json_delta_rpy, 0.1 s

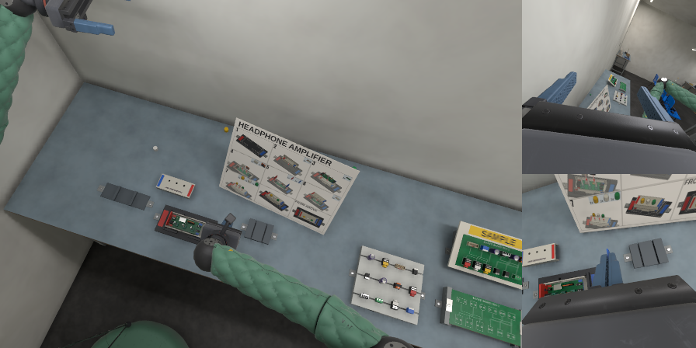R 655 -282 120, 68 -3 -73, -4 -100 0, 2. L 894 24 660, 15 -99 -7, -98 -16 14, 110. Camera 374 -404 1230, 39 5 -92, 26 -96 5

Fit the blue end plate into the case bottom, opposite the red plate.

{"right": {"position": {"x": -6.5, "y": 23.0, "z": -1.1}, "rotation": {"roll": 0.3, "pitch": 1.2, "yaw": 0.0}, "grip": 0.00}, "left": {"position": {"x": 0.3, "y": 0.0, "z": -0.2}}}
